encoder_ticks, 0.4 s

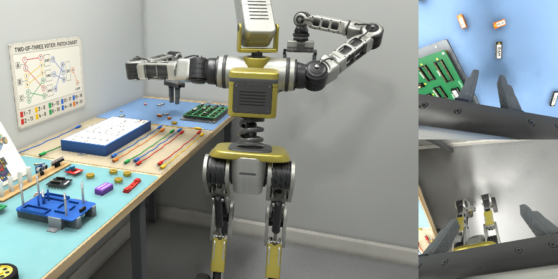R joints 133 49 -97 120 -53 99 -108, 309 -171 266, 0 -1 -100, 0 -100 1, 110. L joints 71 76 -68 101 -94 94 -17, 410 408 70, 0 0 -100, 65 76 0, 35. Torso joints 328. Base. Camera -1616 -80 536, 94 14 -30, 16 -99 2
3561,2604,944,3410,1445,3171,817,110,2854,2910,1278,3194,979,3122,1856,35,328,0,0,2048

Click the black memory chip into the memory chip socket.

3561,2604,944,3410,1445,3171,817,110,2795,2977,1261,3181,980,3038,1948,35,328,0,0,2048
